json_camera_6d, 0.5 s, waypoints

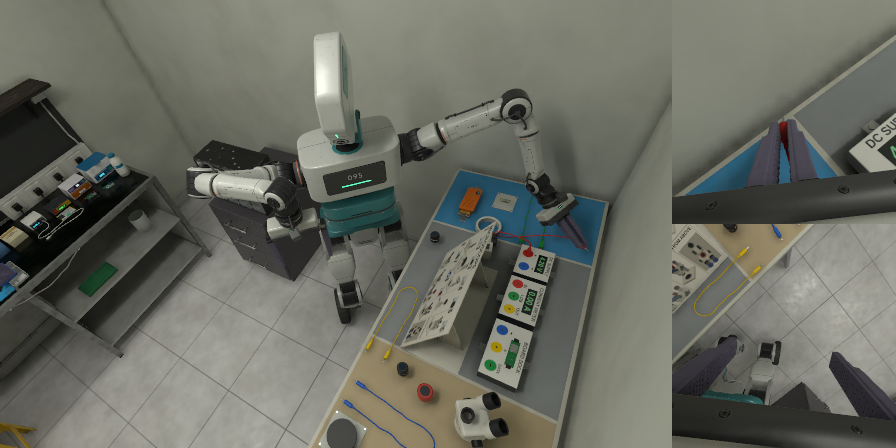R -86 93 1084, 18 64 74, -97 23 3, 128. L 845 65 1296, 59 81 2, -80 59 -10, 11. Base. Camera 1229, -18 -64 -74
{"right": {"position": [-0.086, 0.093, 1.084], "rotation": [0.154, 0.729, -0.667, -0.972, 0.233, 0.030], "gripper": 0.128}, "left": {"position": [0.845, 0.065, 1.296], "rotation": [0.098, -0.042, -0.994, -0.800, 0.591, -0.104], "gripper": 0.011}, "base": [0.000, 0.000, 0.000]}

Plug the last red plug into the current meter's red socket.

{"right": {"position": [-0.086, 0.093, 1.084], "rotation": [0.154, 0.729, -0.667, -0.972, 0.234, 0.031], "gripper": 0.128}, "left": {"position": [0.824, 0.055, 1.233], "rotation": [-0.601, 0.393, -0.696, -0.670, 0.229, 0.707], "gripper": 0.000}, "base": [0.000, 0.000, 0.000]}
